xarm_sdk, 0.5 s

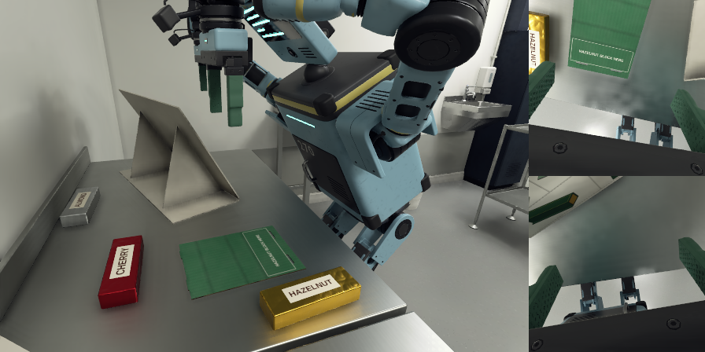R 406 -147 271, 0 0 -100, 0 -100 0, 110. L 469 282 281, 0 0 -100, 0 -100 0, 110. Base. Camera 597 773 371, -35 -86 -38, -93 37 1
right.set_servo_cartesian([406.1, -147.1, 271.1, -180.0, 0.0, 0.0])
right.set_gripper_position(850)
left.set_servo_cartesian([469.5, 282.3, 280.7, 180.0, 0.0, 0.1])
left.set_gripper_position(850)
base.move(0.0, 0.0, 0.0)

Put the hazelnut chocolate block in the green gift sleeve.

right.set_servo_cartesian([406.1, -147.3, 271.0, -180.0, 0.0, 0.0])
left.set_servo_cartesian([427.5, 363.1, 216.6, 180.1, -0.2, 0.8])
left.set_gripper_position(686)
base.move(-0.1, 0.0, 0.0)
